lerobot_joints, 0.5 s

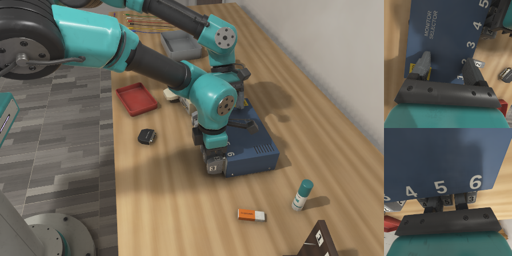R joints -13 65 73 -26 50 26, 759 -84 42, 1 -1 -100, 10 -100 1, 24. L joints -10 69 49 10 56 -76, 828 51 92, 9 -49 -87, -98 -18 0, 69. Camera 645 -585 611, 9 73 -68, 99 -12 1
{"right_j1.pos": -13.5, "right_j2.pos": 64.7, "right_j3.pos": 72.9, "right_j4.pos": -26.5, "right_j5.pos": 49.9, "right_j6.pos": 26.3, "right_grip.pos": 26, "left_j1.pos": -9.7, "left_j2.pos": 68.8, "left_j3.pos": 49.2, "left_j4.pos": 10.0, "left_j5.pos": 55.8, "left_j6.pos": -76.2, "left_grip.pos": 74}

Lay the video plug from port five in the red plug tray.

{"right_j1.pos": -13.4, "right_j2.pos": 64.8, "right_j3.pos": 72.8, "right_j4.pos": -26.0, "right_j5.pos": 50.0, "right_j6.pos": 25.8, "right_grip.pos": 0, "left_j1.pos": -9.3, "left_j2.pos": 70.7, "left_j3.pos": 48.9, "left_j4.pos": 10.4, "left_j5.pos": 55.3, "left_j6.pos": -76.5, "left_grip.pos": 74}
